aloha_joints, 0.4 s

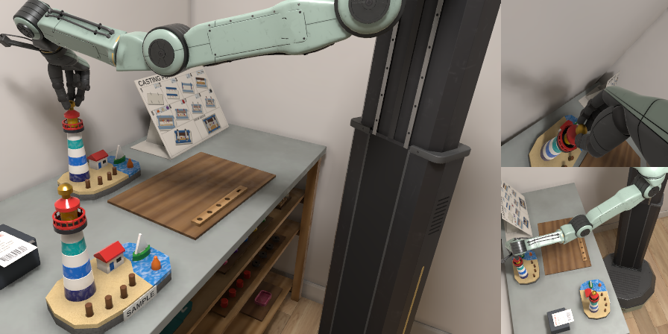R joints 49 67 35 -37 -95 77, 490 -655 273, 0 0 -100, -67 -74 0, 16, tips 19 38 148, 30 74 149, 8 73 149, -13 51 68. Torso joints 702. Base. Camera 692 549 634, -51 -74 -43, -84 54 6
[0.856, 1.162, 0.615, -0.644, -1.665, 1.350, 0.14, 0.019, 0.038, 0.148, 0.030, 0.074, 0.149, 0.008, 0.073, 0.149, -0.013, 0.051, 0.068, 0.702, 0.000, 0.000, 0.000]

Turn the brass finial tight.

[0.875, 1.031, 0.896, -0.593, -1.635, 1.052, 0.17, 0.019, 0.036, 0.148, 0.030, 0.075, 0.149, 0.008, 0.075, 0.149, -0.013, 0.051, 0.068, 0.702, 0.000, 0.000, 0.000]
